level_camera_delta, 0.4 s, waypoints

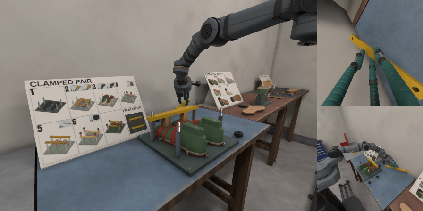R 170 226 958, 19 74 65, 67 38 -63, 33. Base. Camera 311, 0 26 97, 100 0 0

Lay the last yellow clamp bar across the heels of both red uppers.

R499399391498513497489 B500500500
